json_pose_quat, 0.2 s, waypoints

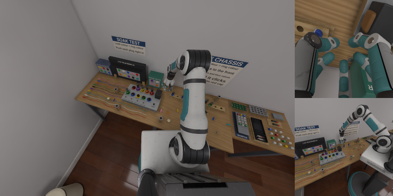R 645 -32 158, 0 0 -100, 86 52 0, 35, tips 0 -25 146, 25 -8 147, 15 20 146, -15 21 147, -25 -8 147. Base. Camera 14 185 952, 55 -1 -84, -2 -100 0
{"arm": {"position": [0.645, -0.032, 0.158], "rotation": [0.000, -0.492, -0.871, -0.001], "gripper": 0.035, "thumb": [0.000, -0.025, 0.146], "index": [0.025, -0.008, 0.147], "middle": [0.015, 0.020, 0.146], "ring": [-0.015, 0.021, 0.147], "little": [-0.025, -0.008, 0.147]}, "base": [0.000, 0.000, 0.000]}

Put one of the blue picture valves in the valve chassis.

{"arm": {"position": [0.644, -0.102, 0.138], "rotation": [-0.002, -0.469, -0.883, 0.002], "index": [0.024, -0.008, 0.146], "ring": [-0.015, 0.019, 0.146], "little": [-0.024, -0.008, 0.147]}}
